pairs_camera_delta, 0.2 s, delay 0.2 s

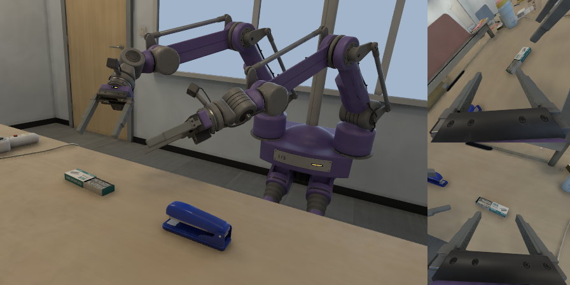R -281 -28 710, -19 83 -53, -98 -13 14, 80. L -138 7 632, -84 41 -37, -32 18 93, 80. Camera 309, 8 -95 -30

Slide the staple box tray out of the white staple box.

done
